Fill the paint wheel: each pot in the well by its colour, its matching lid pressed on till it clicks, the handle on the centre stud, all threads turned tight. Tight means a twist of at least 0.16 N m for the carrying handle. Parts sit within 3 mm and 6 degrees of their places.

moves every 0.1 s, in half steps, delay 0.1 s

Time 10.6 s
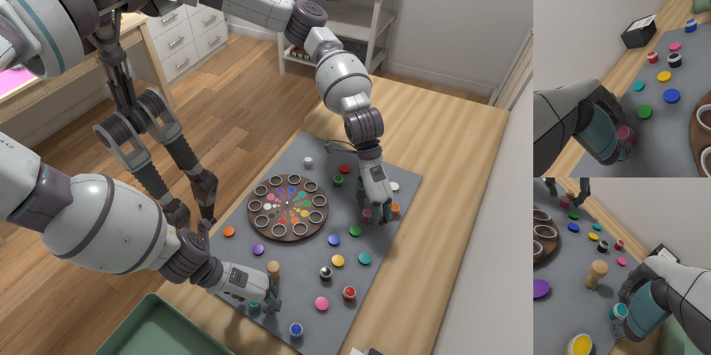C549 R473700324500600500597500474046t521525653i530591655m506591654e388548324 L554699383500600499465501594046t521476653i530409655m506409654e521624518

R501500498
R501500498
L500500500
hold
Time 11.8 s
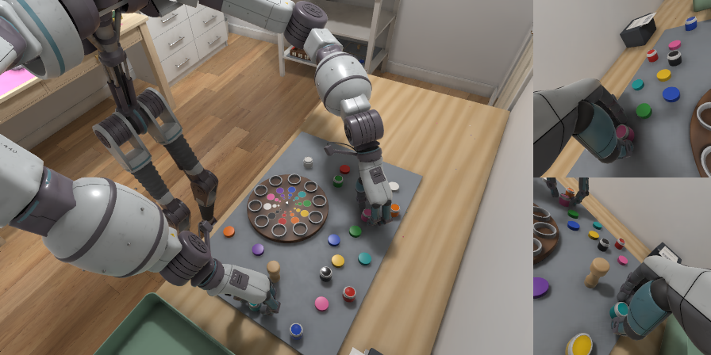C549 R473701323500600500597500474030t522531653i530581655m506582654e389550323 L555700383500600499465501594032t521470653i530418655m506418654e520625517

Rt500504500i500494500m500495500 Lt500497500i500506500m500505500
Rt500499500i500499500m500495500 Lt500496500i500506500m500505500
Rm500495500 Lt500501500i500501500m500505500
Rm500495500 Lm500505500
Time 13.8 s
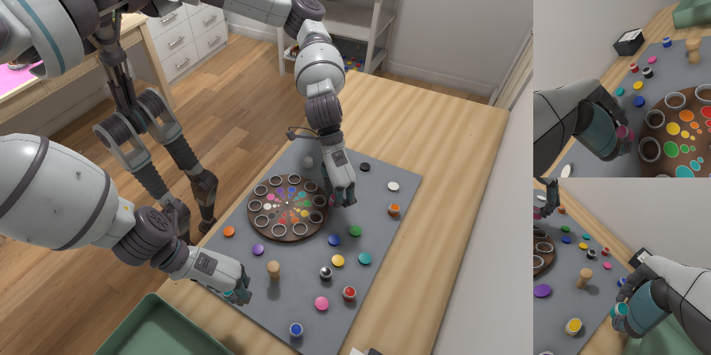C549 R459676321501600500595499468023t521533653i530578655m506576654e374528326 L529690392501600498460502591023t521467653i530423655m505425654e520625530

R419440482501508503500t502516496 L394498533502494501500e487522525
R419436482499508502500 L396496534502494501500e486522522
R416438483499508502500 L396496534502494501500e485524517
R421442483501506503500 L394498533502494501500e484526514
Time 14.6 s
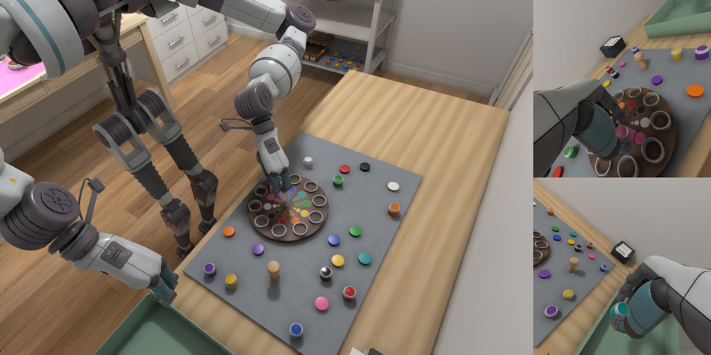C549 R427652315501600500591500459023t521533653i530577655m506576654e339505338 L483689407500600499450501587023t521467653i530423655m505425654e513637539

R489492495500502500500 L450514516e487522499
Rt502511498i499491498m501498500 L473518509
R501502498
hold
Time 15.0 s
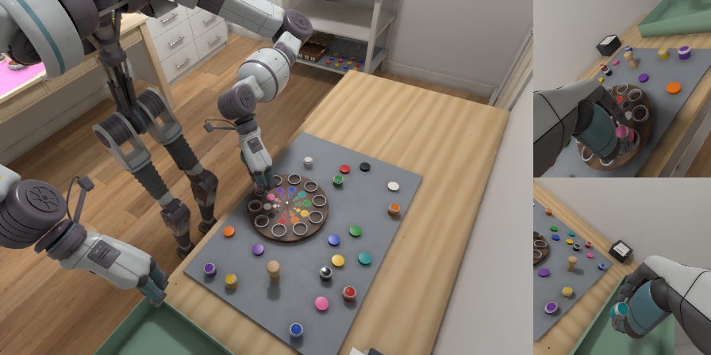C549 R426651314501600500591499458024t521533653i530578655m506576654e338504338 L476692409500600499449501586023t521467653i530423655m505425654e511640539

Ri499491497
hold
hold
R499498497
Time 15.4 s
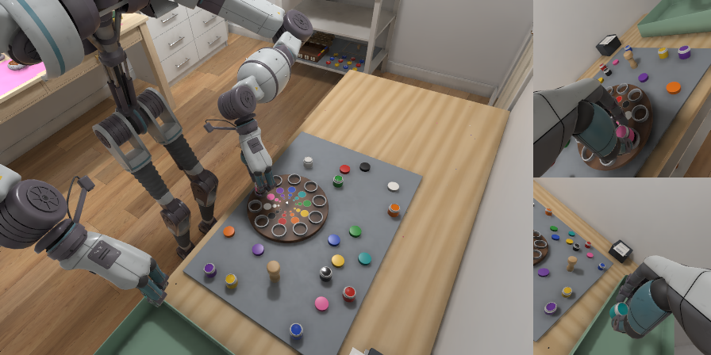C549 R426651314501600500591499458024t521532653i530577655m506576654e338504338 L476692409500600499449501586023t521467653i530423655m505425654e511640539

R499496494499502502500
R496494491e496500502
R494492487500504500500
R490490482501506498500
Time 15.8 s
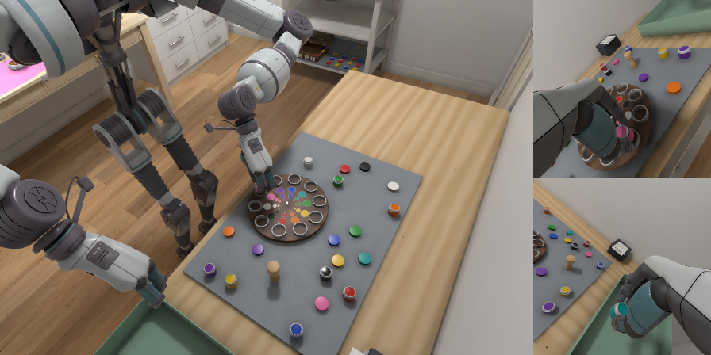C549 R426650313500600500590500457024t521532653i530577655m506576654e338503339 L476692409500600499449501586023t521467653i530423655m505425654e511640539

R489488476500508500500 Lt501482496m501504499
R489490476500510500500e492494505
R490490478500510500500e488498504
R488490478500510500500e483500504
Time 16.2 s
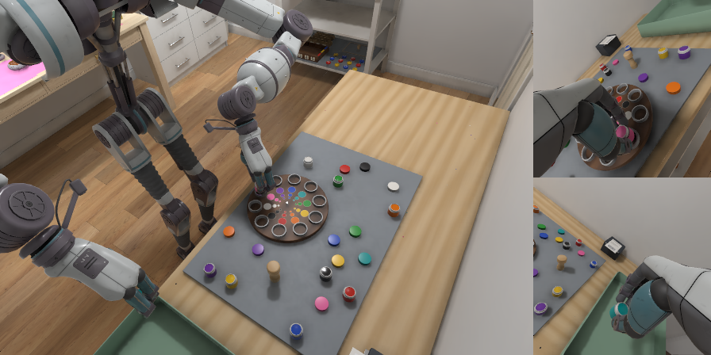C549 R423648308501600500587500451024t521532653i530577655m506576654e335503340 L476692409500600499449501586023t521467653i530423655m506424655e511640539

R485494479499510502500e486500503
R485494479499510502500e483502501
R486498482500512500500e479506499
R488502485500512500500e474514496
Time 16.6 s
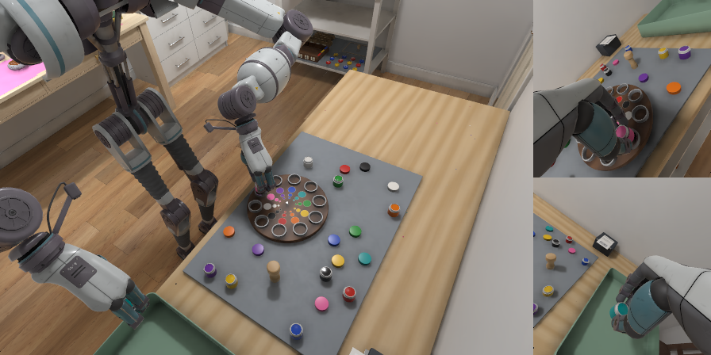C549 R420647304500600500584500445024t521532653i530577655m506576654e332503340 L476692409500600499449501586023t521467654i530423655m506424655e511640539

R490504489500510500500e468522492
R493506493500510500500e458530488
R495506497498508499500e450542485
R494512501499508502500e443554481
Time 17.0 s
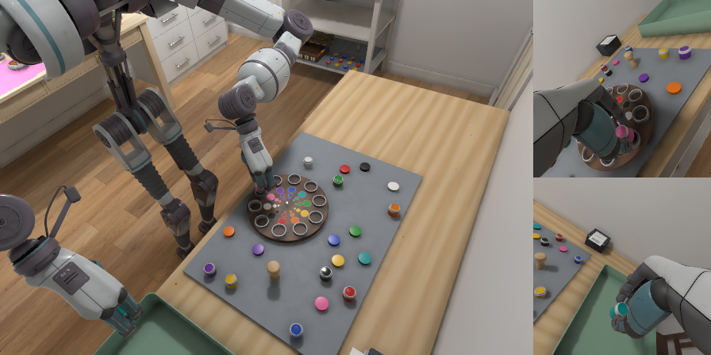C549 R419647302501600500579500439024t521532653i530577655m506576654e325507339 L476691409500600499449501586023t521467654i530423655m506424655e511640539

R498512503e436562481
R501508506500504500500e437566484
R500512507e441572484 Lt503482495
R503508507500504500500e440574486
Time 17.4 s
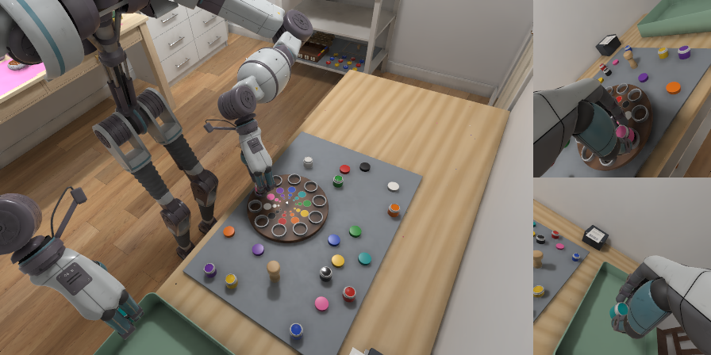C549 R418650303500600500577500436024t521532653i530577655m506576654e310523334 L476692409500600499449500586023t521467653i530423655m506424655e511640539

R505506508e446576488
R504510509e448584489
R504512509e451590491
R506508509498502499500e455592493
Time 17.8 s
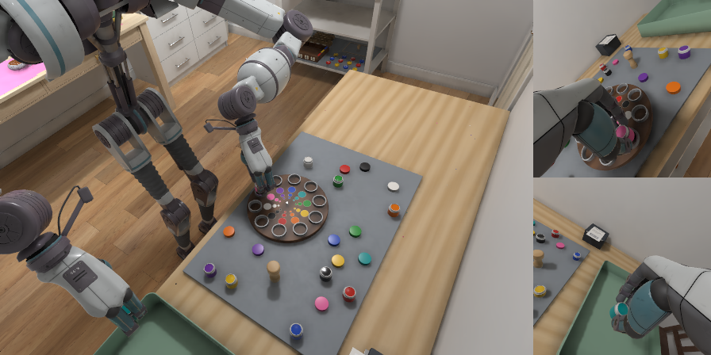C549 R419652304500600500576500435024t521532653i530577655m506576654e302535333 L476692409500600499449500586023t521467653i530423655m506424655e511640539

R508508510e461594494
R508508510e462596497
R509510513e471594498
R508508514e480582502
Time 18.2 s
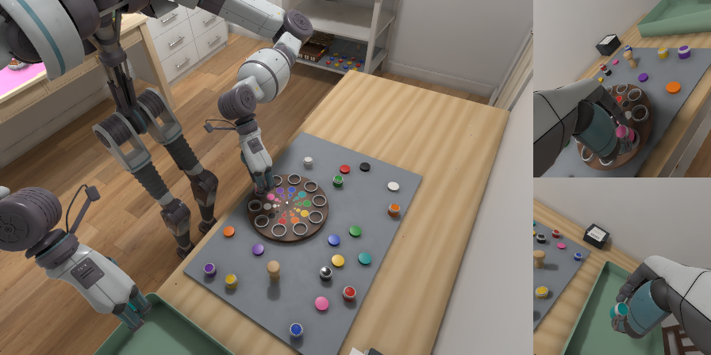C549 R420654306500600500575500434024t521532653i530577655m506576654e293555332 L476692409500600499449501586023t521467653i530423655m506424655e511640539

R508510514e486572503
R509512515e492564497
R514506516500498500500e498552499
R513510520
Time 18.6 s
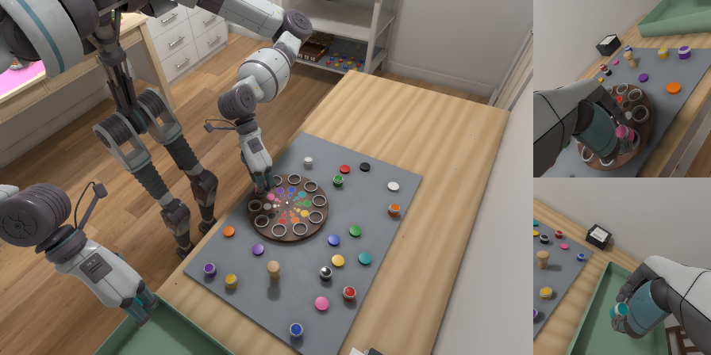C549 R422655309500600499576499435024t521532653i530577655m506576654e290570332 L476691409500600499449501586023t521467653i530423655m506424655e511639539

R517510522500498500500e503546499
R520508524500496500500e509542496 Le503500499
R522512533500494500500
R531508541500492500500
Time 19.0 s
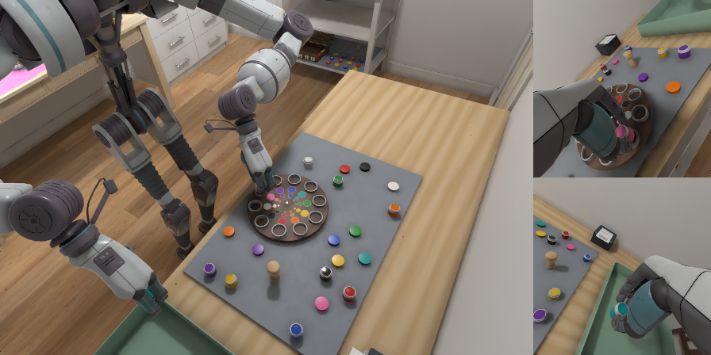C549 R426657314500600499577499437024t521532653i530577655m506576654e292581331 L476691409500600499449501586023t521467653i530423655m506424655e511640539

R536516551502490501500m500498499e527556491
R540514553500488500500e530550490
R546506562500484500500e532552490
R547508572502482501500e541560490
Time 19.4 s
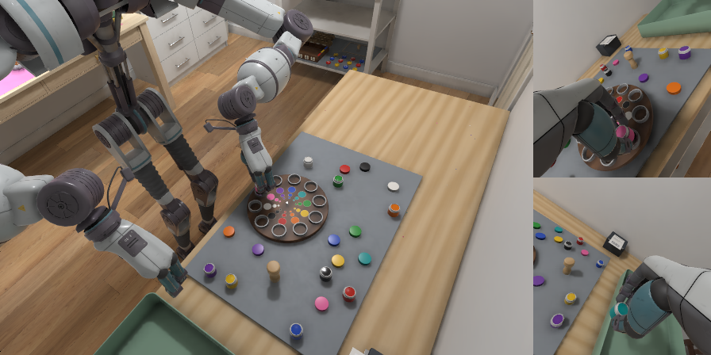C549 R434660326500600500583500444024t521532653i530577655m506576654e298593329 L476692409500600499449500586023t521467653i530423655m506424655e511640539

R547500572500480500500e543556492
R544498570500478500500e545550493
R541496566500478500500e542544493
R537490561501480498500e541538495
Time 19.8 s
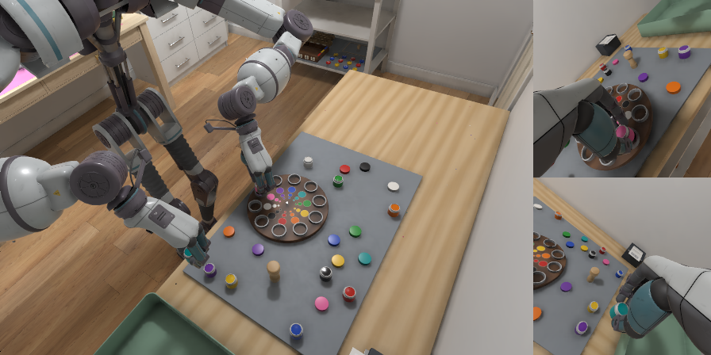C549 R443660339500600500589500455024t521532653i530577655m506576654e305601328 L476692409500600499449500586023t521467653i530423655m506424655e511640539

R532490558501480498500e538530496
R530492554500482500500e536528495
R527488548500482500500
R521492542502484501500
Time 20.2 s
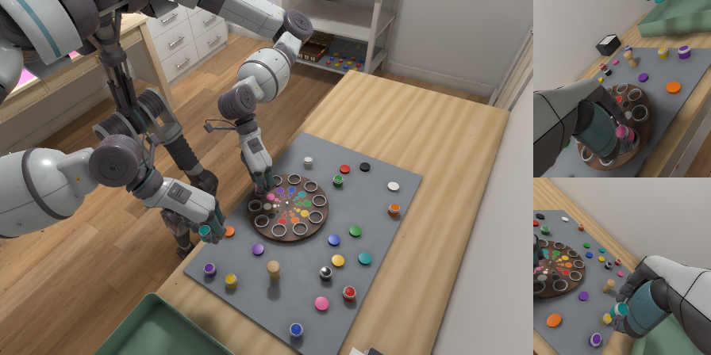C549 R450658350500600499595500468024t521532653i530577655m506576654e313608326 L476691409500600499449501586023t521467653i530423655m506424655e511640539

R517494534502486501500
R514492527501490498500
R511494521501492498500
R506496513
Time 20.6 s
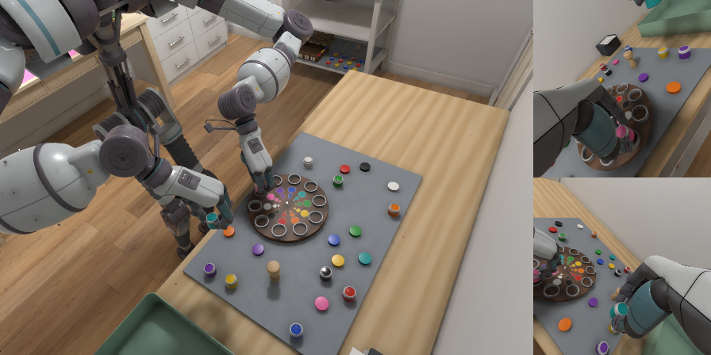C549 R453656357500600500597500477024t521532653i530577655m506576654e318612326 L476692409500600499449501586023t521467653i530423655m506424655e511640539

R503496507500498500500
hold
R500500500
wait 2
L500504500
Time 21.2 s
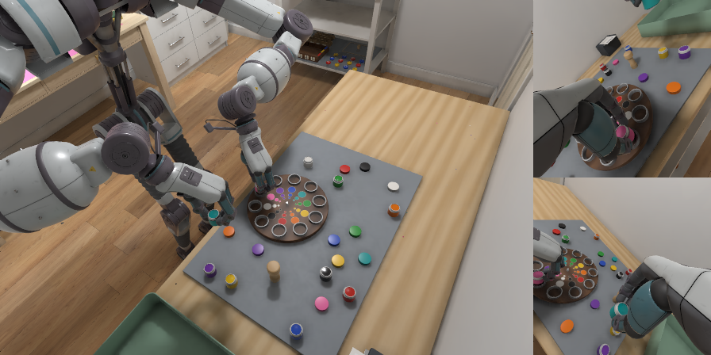C549 R454656359500600500598500478024t521532653i530577655m506576654e320613326 L476692409500600499449501586023t521467653i530423655m506424655e511640539

L500508500
L500516500
L500520500
L499520502
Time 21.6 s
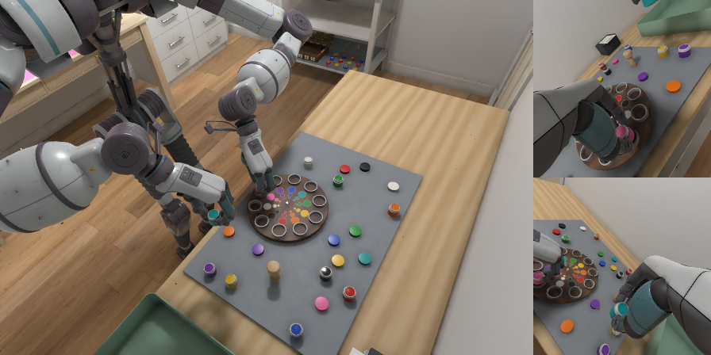C549 R454656359500600500598500478024t521532653i530577655m506576654e320613326 L476693409500600499449501586023t521467653i530423655m506424655e510640539

L499516502
L500510500
hold
hold
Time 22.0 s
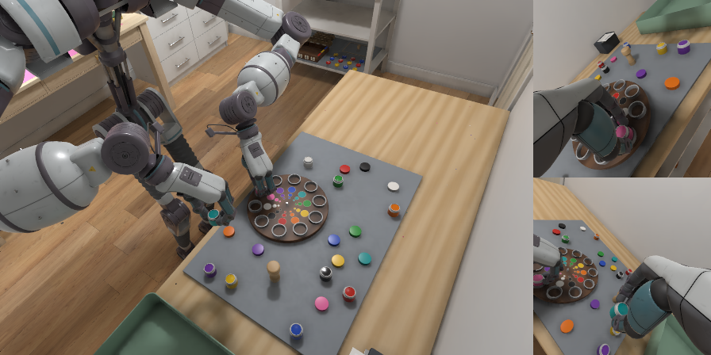C549 R454656359500600500598500478024t521532653i530577655m506576654e320613326 L476696409500600499449501586023t521467653i530423655m506424655e509642540

hold
Lt502487497i500510497m500503499
R503500502 L500502500t501495499i500503499m500501499
R518510516500498500500 Lt500501500i500499500m500499500
R539520532500496500500
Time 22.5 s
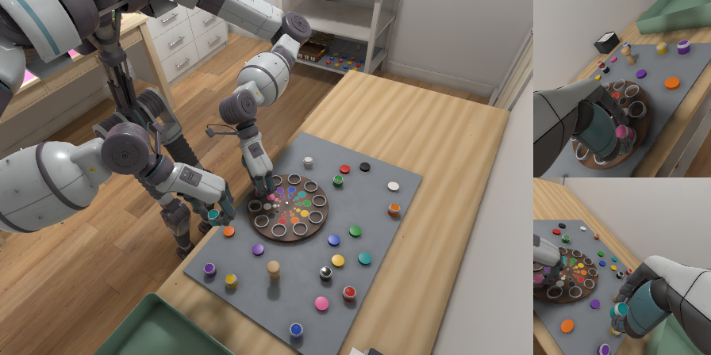C549 R454656359500600500598500478024t521532653i530577655m506576654e321615326 L476696409500600499449501586024t521468653i530423655m506424655e509642539

R561532550500494500500t501513497 Li500499500m500499500
R573536560500492500500 L503502499t500501500m500499500
R578540568500492500500e598568517 Lt500503500i500497500m500497500
R578540568500492500500t502515496i500490497 L503498502t500506499i500492499m500490500
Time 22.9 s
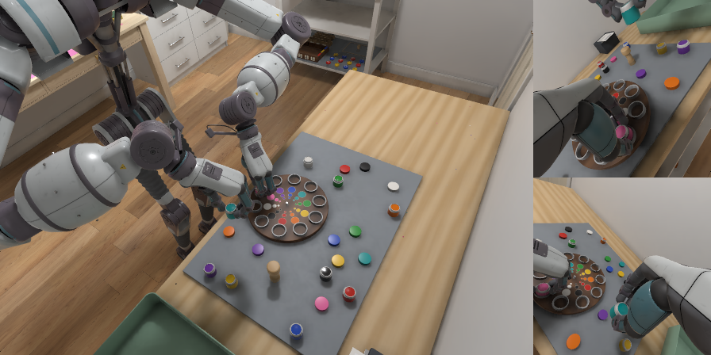C549 R465662368500600501598500482024t521533653i530577655m506576654e334626328 L476696409500600499449501586027t521470653i530421655m506423654e509642539

R579542570500492500500t502516496i500488496m500497499 L513484510500502500500t500509500i500489499m500485500
R578542568498492499500t502517496 L528472520500504500500i500490500m500486500
R580540569499492497500m500496499 L554476541500506500500t500502500m500494500e518448561
R577542569499492497500 L575490561499510502500t501499500i500498500e515436585
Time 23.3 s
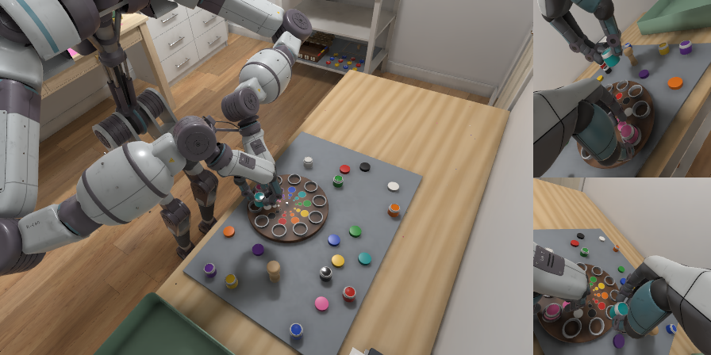C549 R481671382500600501599501488023t521533653i530577655m506576654e355638333 L479693411500600499450501587048t521478653i530411655m506409654e511639542

R579542570500492500500 L589498570499510502500t500497500m500502500e509432598
R579544570500492500500 L590504571499510502500t500498500e503434594
R578540568499492497500 L591502569500512500500
R575542566499492497500 L590506568500512500500
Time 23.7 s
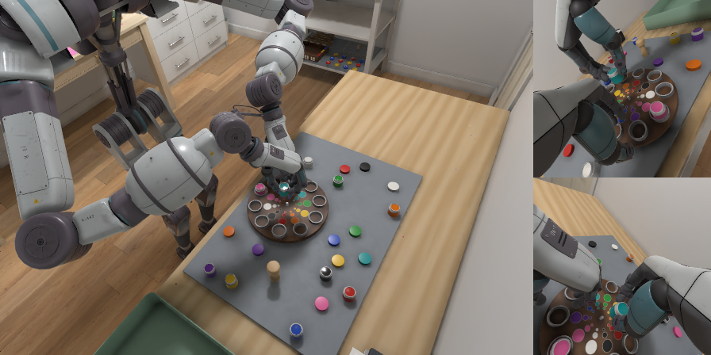C549 R500680398499600500600501494023t521533653i530577655m506576655e377649345 L498692426500600499457501590047t521476653i530409655m506409654e513622565

R571540561500492500500 L582512565500510500500
R564538556500492500500e564518540 L573518557500508500500
R546536540e540512530 L549528538500506500500
R526534523499498497500 L524536518
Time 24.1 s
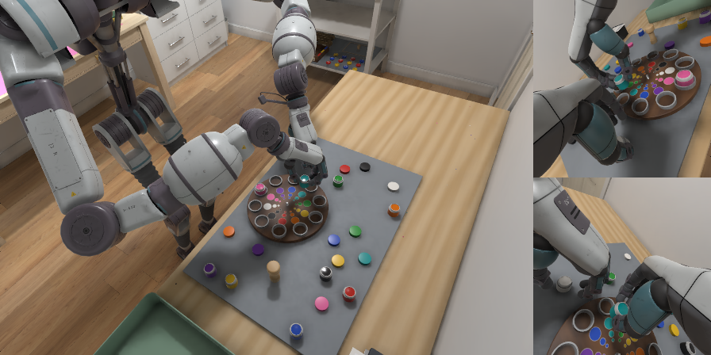C549 R514689410499600500600501500023t521533653i530577655m506576655e391653353 L515695438500600499464501593047t521476653i530409655m506409654e511615576

R510520506 L507524504
Rt502514497i499490497m500497499
Rt502512497i499491497m500498499 L498498499500500500500
hold
